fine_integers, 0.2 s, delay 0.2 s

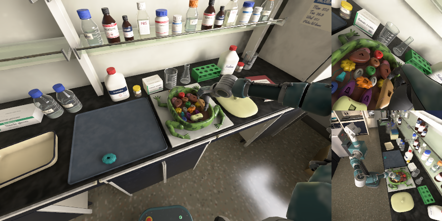R 607 -254 92, -1 -1 -100, 98 18 -1, 51, tips 15 1 124, 15 92 125, 6 44 66, -10 42 58, -22 41 53. Base. Head -5 49. Camera 131 -11 607, 65 -5 -76, -8 -100 0
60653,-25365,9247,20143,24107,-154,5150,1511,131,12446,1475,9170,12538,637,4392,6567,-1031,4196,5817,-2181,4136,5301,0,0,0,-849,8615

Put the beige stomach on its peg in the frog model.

60811,-25633,7748,19989,24168,-52,3709,1410,931,12446,1508,8318,12606,634,4392,6641,-1050,4215,5799,-2140,4135,5291,3,-2,1,-851,8615
